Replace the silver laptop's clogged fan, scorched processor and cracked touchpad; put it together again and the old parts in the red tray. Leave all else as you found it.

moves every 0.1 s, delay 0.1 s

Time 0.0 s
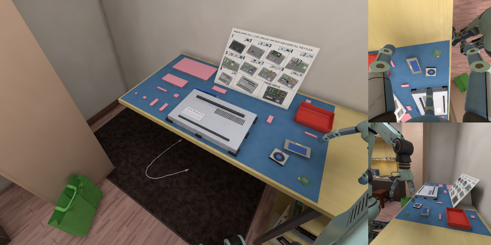C549 R624619324499600499405499468142t500418647i571541647m429541647e565514277 E482549

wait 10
B501501497
B505504490
B510508479
B514512469
B519515459
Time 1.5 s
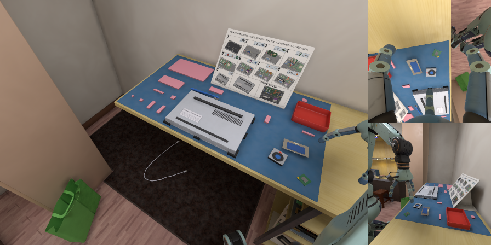C549 R624619324499600500405499468142t500418647i571541647m429541647e564514277 E482549

B523518450
B527520443
B530522437
B533524430
B534526426
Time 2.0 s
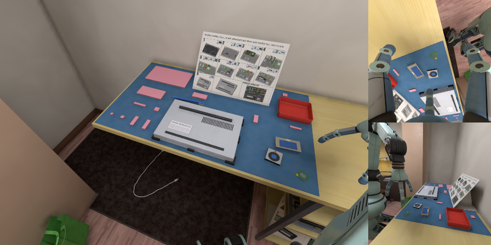C549 R624619324499600500405499468142t500418647i571541647m429541647e564514278 E482549

B536527423
B537527421
B537527421
B537527423
B536526425
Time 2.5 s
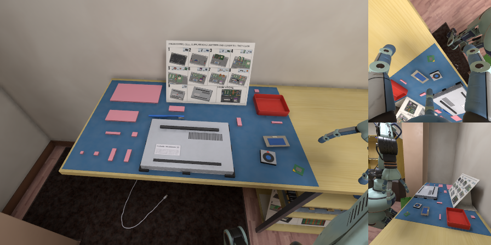C549 R624619324499600500405499468142t500418647i571541647m429541647e565514278 E482549

B533524430
B530523434
B527520441
B524518449
B520515458
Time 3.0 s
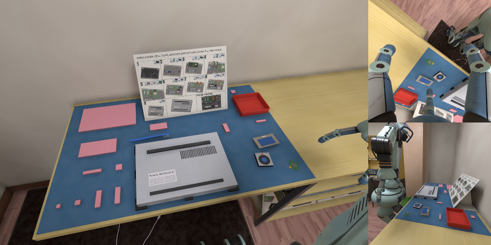C549 R625618324499600500405499468142t500418647i571541647m429541647e565514277 E482549

B515512467
B510509476
B506505486
hold
hold
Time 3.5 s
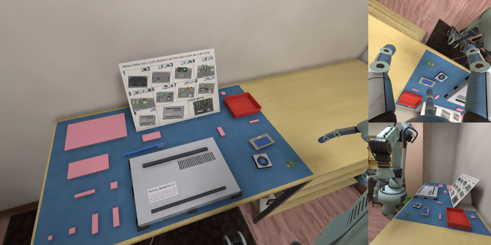C549 R625618324500600500405499468142t500418647i571541647m429541647e565514277 E482549

hold
hold
hold
hold
hold
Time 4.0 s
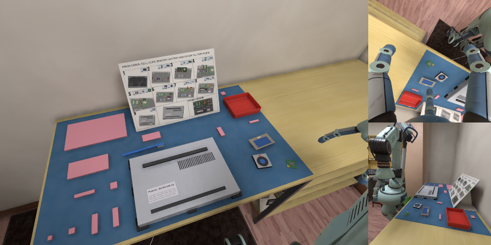C549 R624619324499600499405499468142t500418647i571541647m429541647e564514277 E482549

E501500
E513503
E537507
E561511
E568513
E553510
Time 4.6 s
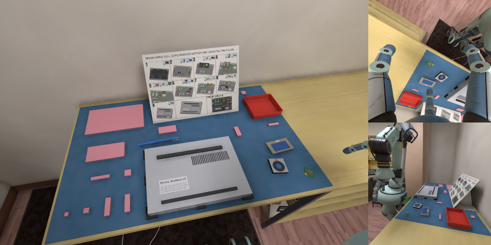C551 R641618297499600500401499488142t500418647i571541647m429541647e572513264 E494551

hold
hold
hold
hold
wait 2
Rt500502500i497498500m503498500
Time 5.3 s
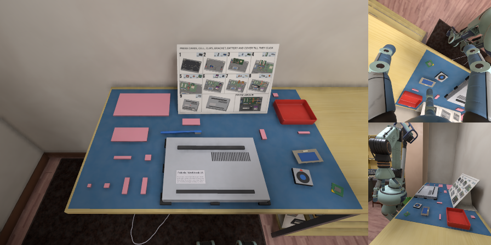C552 R647618283499600500400499498142t500418647i571541647m429541647e575513256 E500552

Rt500504500i493496501m507496501
Rt500524506i478487506m522487506
Rt500526506i478487505m522487505
Rt500522504i478488503m522488503
Rt500512500i486492500m514492500
Rt500509499i490494498m510494498
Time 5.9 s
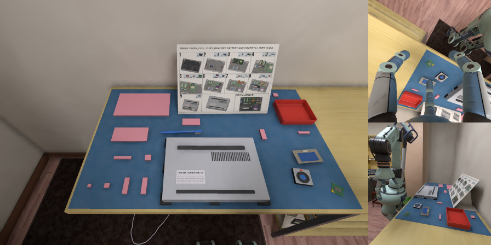C552 R647618283499600500400499498083t500448653i542524652m458524652e575513256 E500552

Rt500508498i492495498m508495498
Rt500511496i493496497m507496497
Rt500512495i493496497m507496497
Ri495497497m505497497
Rt500504498
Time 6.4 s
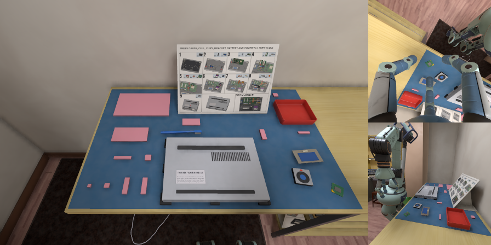C552 R647618283499600500400499498057t500464647i532518648m468518648e575513256 E500552

R498500501t500497495i502501492m498501492
R487500506499502500500t500500492i498499486m502499486
R473500512498503500500t500504487i497499487m503499487
R459500518497505500500t500508491i494497493m506497493
R449500523497507500500t500506495i498499498m502499498
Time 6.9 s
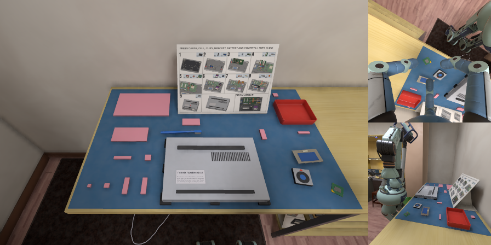C552 R638618286499600497400500502047t500468636i527516633m473516633e571512256 E500552

R445500525497507500500t500504499i497498500m503498500
R443500525496507500500t500501501i496498498m504498498
R443500525496507501500t500503500i486492493m514492493
R443500525497507501500t500501499i500499500m500499500
R443500525497507500500
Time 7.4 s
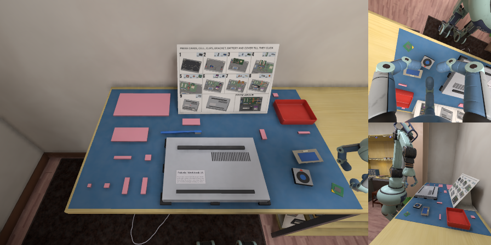C552 R605618300501599490401502516027t500474633i517510629m483510629e556509251 E500552

R442500526496507500500
R443500526496507501500
R444500526497507501500
R443500526497507501500i500501500m500501500
R442500526497508500500
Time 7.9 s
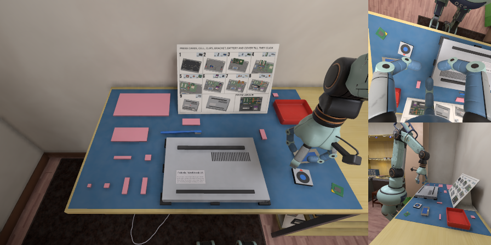C552 R574617313501598482404506529037t500474633i523513632m477513632e554509253 E500552

R442501526496508500500
R443501526496507500500
R444500526497507500500
R443500525497507500500
R443502525496507500500
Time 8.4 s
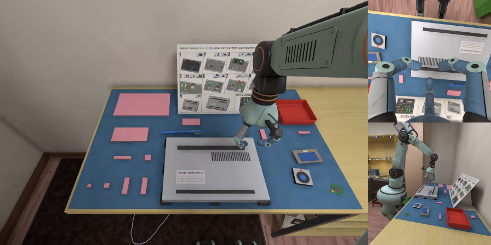C552 R542617326502597475409512541037t500474633i523513632m477513632e550513267 E500552

R446505524496507500500
R460516519497505500500
R476529512499503501500
R489535505
R497535502500501501500
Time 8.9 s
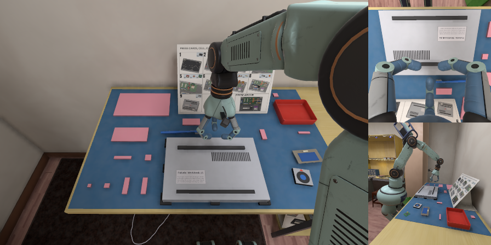C552 R524628334501596471413515547037t500474633i523513632m477513632e543521281 E500552

R500535500
R500535500
R500533500
R501528500
R501517500
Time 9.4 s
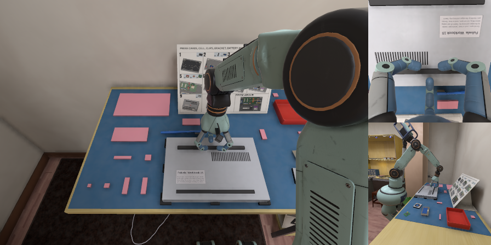C552 R524645334500595470413515547037t500474633i523513632m477513632e542527289 E500552

R500505500
hold
hold
R501505505
R502511508500499499500
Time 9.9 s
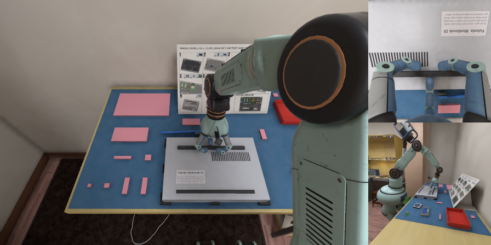C552 R524648335500596471413514547037t500474633i523513632m477513632e541529292 E500552

R502512507
R501509504
R501507501
R500507500
hold
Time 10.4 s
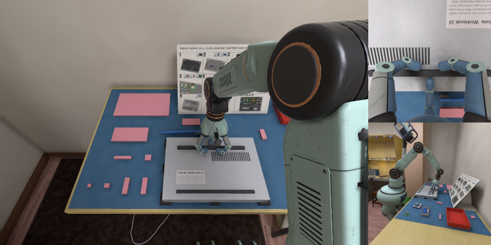C552 R524653337501596471413515547036t500474633i523513632m478513631e540532295 E500552

hold
Rm498501502
hold
Rt500505500i496497500m502499502
Rm503499501
Rt500505500i496498500m503498501
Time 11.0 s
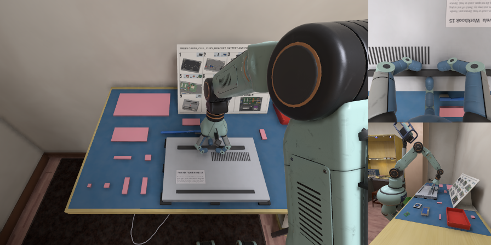C552 R524653337501596472413514547031t500477633i520512632m479512632e540532295 E500552

Rt500503500i496498500m504498501
Rt500503500i496498500
Rt500503500i496498500m504498500
Rt500503500i496498500m504498500
Rt500504500i496498500m504498500
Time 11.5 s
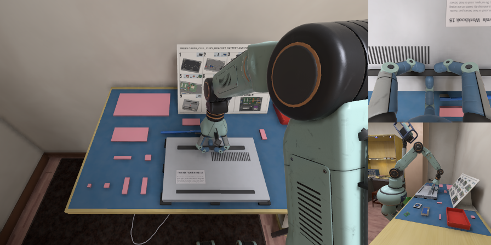C552 R524653337501596472413515547022t500482633i515509632m483510632e540532295 E500552

Rt500504500i496497500m500500501
Rt500504500i496497500m499500500
Rt500504500i496497500
Rt500504500i495498500
Rt500505500i495498500
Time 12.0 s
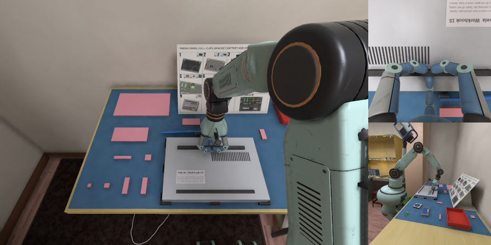C552 R524653337501596472413515547014t500488633i510505633m482510633e540532295 E500552

Rt500505500i495498500
Rt500505500i495498500
Rt500505499i495498499
Rt500503498i495498497m504498498
Rt500507494i489495491m511494494
Rt500511491i484492485m516490489
Rt500513490i483491484m518490488
Rm518489487
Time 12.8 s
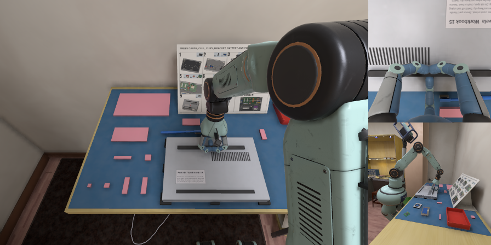C552 R524653337501596472413515547009t500491633i507503633m481511633e540532295 E500552

hold
hold
R500502505
R500501509
R500499512
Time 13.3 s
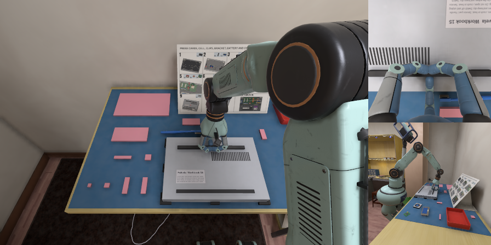C552 R524653338501596471413515547008t500491633i506501633m482511633e540533296 E500552

R500498514
R500496514
R500493513
R501492511t500516488i482494484m518490487
R501491508
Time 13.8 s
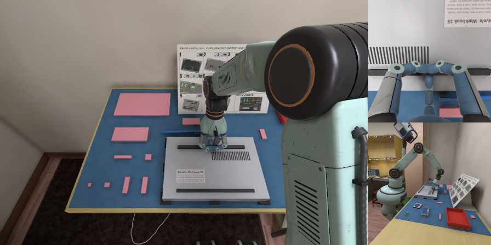C552 R524652339501595470413516547008t500490635i506499634m483509632e540533296 E500552

R501494502
R501496497
R500499495t500515488i483494484m517491489
Rt500516487i482493483m518490488
hold
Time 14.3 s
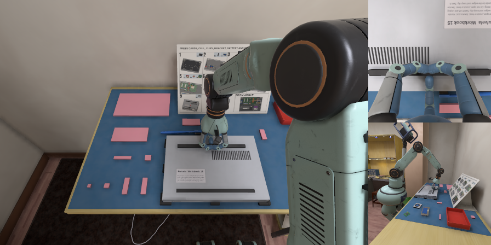C552 R524650338501596471413515547008t500491635i506500634m482510632e541531294 E500552

R500499500
hold
R500503499
R500506500
R500504500
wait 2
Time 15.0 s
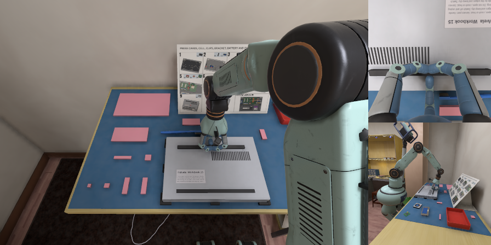C552 R524652337501596471413515547008t500491635i506501634m482510632e540532294 E500552

R500500500t500515487
Rt500507491i490497488m513492491
Rt500494497i505506496m503498497
Rt500484499i516512499m496502500
Rt500482500i517513500m494504501
Ri513508502m494504502
Rt500496499m497502501
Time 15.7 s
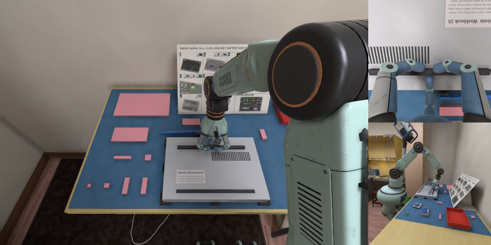C552 R524652337501596471413515547028t500477634i518510632m480511632e540532294 E500552

Ri501501500
hold
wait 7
R500503500
R500505499
R500504499
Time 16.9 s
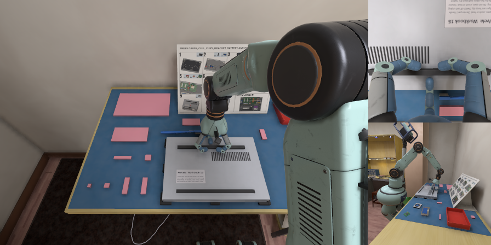C552 R524652337501596471413515547037t500473633i523513632m477513633e540532295 E500552

hold
hold
Rt500506500i496498500m503498501
hold
Ri496498500
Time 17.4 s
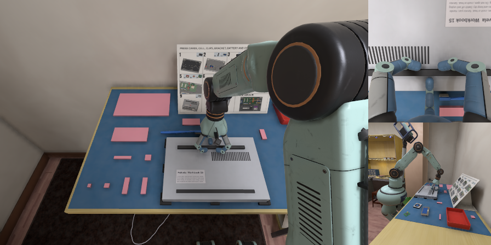C552 R524653338501596472413515547033t500476633i521512632m478512632e540532295 E500552

Rt500503500i496498500m503498501
Rt500503500i496498500m504498500
Rt500503500i496498500
Rt500503500i496497500m504498500
Rt500503500i496497500
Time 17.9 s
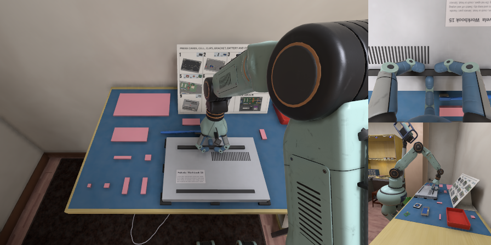C552 R524653338501596472413515547023t500481633i516510632m482511632e540532295 E500552

Rt500504500i496497500m504498501
Rt500504500i496498500m499500500
Rt500504500i496498500
Rt500504500i495498500
Rt500505500i495498500
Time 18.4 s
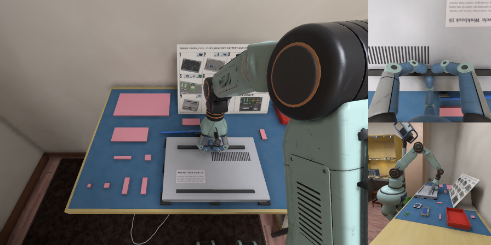C552 R524653337501596471413515547014t500487633i511506633m483510632e540532295 E500552

Rt500505500i495498500
Rt500505499i495498499
Rt500505499i495498499
Rt500502498i496498497m503498499
Rt500506495i491496492m508495495
Rt500509492i487493488m513492491
Rt500511492i486493488m515492491
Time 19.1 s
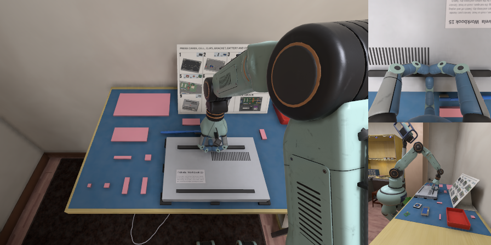C552 R524653337501596471413515547009t500491633i507502632m481511632e540532295 E500552

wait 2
R500499500
R500496500
R500492500t500508493i489495490m513492492
R500489500t500509492i487494489m514491491
R500486500t500508493i489495490m513492492
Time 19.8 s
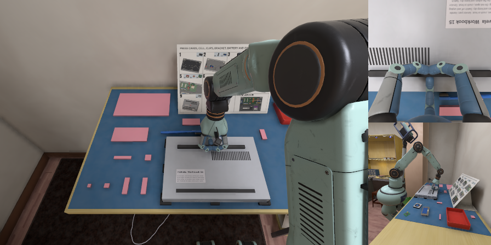C552 R524651337501596471413515547008t500492633i506502632m481511632e541531294 E500552

R500484500t500507494i490496491m511493493
R500489500t500508493i489495490m513492492
Rt500509493i487494489m514491491
Rt500510492i487494488m515491490
hold
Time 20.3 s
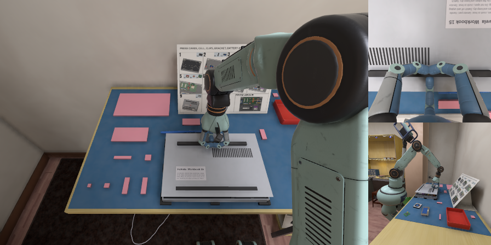C552 R524646337501596471413515547008t500492633i506502632m481511632e541529291 E500552

R499499500
R493496499
R484493498
R471494497500500499500
R460498496
R452501496
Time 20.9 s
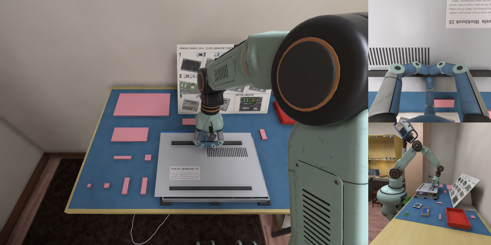C552 R517644336502596471413515547008t500492633i506502632m481511632e538529290 E500552

R448501496
R448500496
R448500496
R448501495
R448501495499500502500
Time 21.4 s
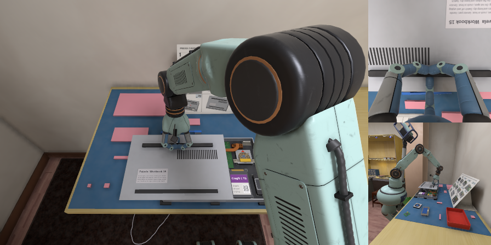C552 R487644333503596471413516547008t500492633i506502632m481511632e523535292 E500552

R447501496
R448501496
R448501496
R448500496
R448500496
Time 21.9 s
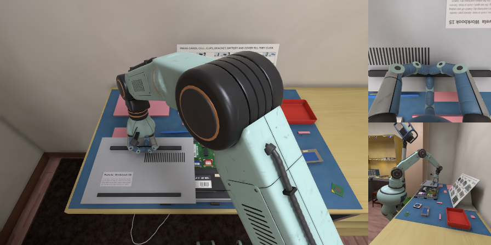C552 R461645331502596471413516546008t500492633i506502632m481511632e511543293 E500552

R449502496
R453505496
R461510497
R476518498
R490523500
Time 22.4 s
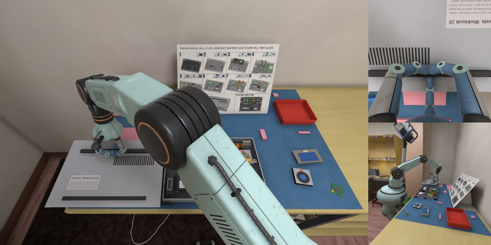C552 R433649328502596471413516546008t500492633i506502632m481511632e494561293 E500552

R499520501
R501516500
R500512500
R500509500
R501504500
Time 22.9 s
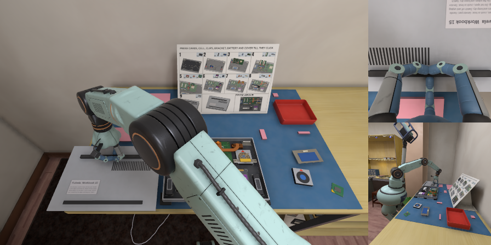C552 R432658328501596471413515546008t500492633i506502632m481511632e493565294 E500552

hold
hold
hold
R500500500500500500500t500508493i489495490m513492491
Rt500499497i499501495m508495495
R500499500t500488501i510507499m501499499
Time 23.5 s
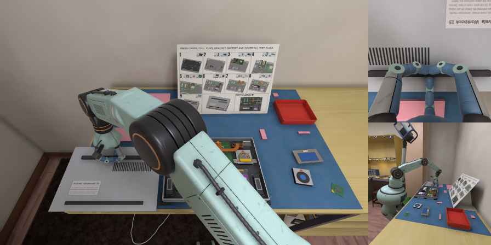C552 R432659328501596472413515546008t500492633i506502632m481511632e493565294 E500552

Rt500486501i514510501m499501501
Rt500487501i513510502m498501501
Rt500494500i507505502
Rt500499499
hold
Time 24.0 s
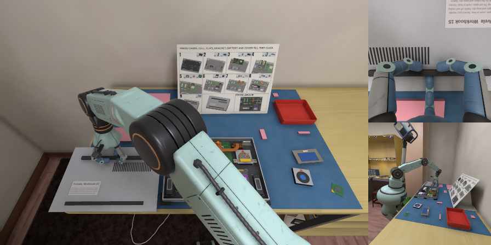C552 R432659328501596471413515546030t500477632i520512633m480512633e493565294 E500552

hold
hold
hold
R500499500
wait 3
R501487500t500490502i510505503m490506503
R504474499501502500500t500486509i520511514m480511514
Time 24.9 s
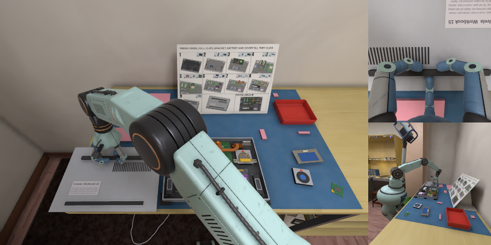C552 R432657328501596471413515546035t500475633i522513634m478513634e493564294 E500552

R520471495502507498500t500476513i521512512m479512512
R537477490503513496500i515509508m485509508
R550486487505518495500t500489505
R558495485506521495500
R560499485506521495500
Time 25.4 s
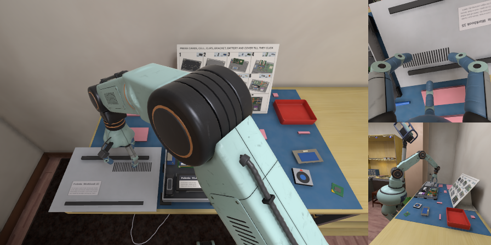C552 R453647323500598479429515569084t500451647i544525647m456525646e508539287 E500552

R560500485506522495500t500498500
R560500485506522496500
R560500485506522496500
R561500484506522496500
R560500484505522497500
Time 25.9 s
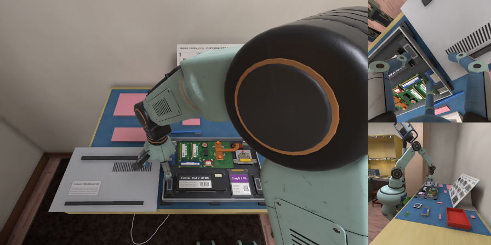C552 R487647316500600491465508593086t500449647i544525647m456526647e528522277 E500552

R559500485505522498500
R557501486506521498500
R544506489505516498500
R528510493503510499500
R513507497501505499500
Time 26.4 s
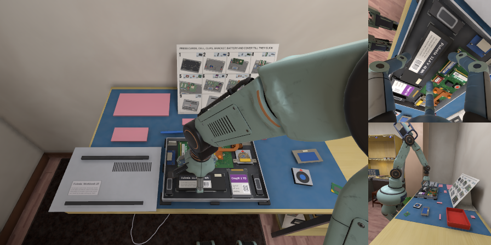C552 R511649310500600500496500600086t500449647i544525647m456526647e539515269 E500552

hold
hold
hold
R500508501
R500515501499500499500
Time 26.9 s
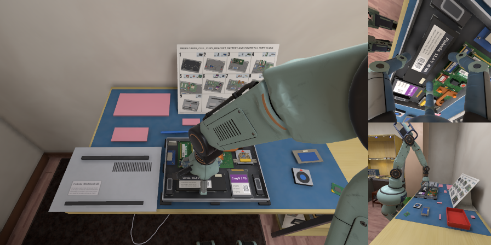C552 R513651310501600501499499600086t500449647i544525647m456526647e540516270 E500552

R500516501
R500513500
R500508500
hold
hold
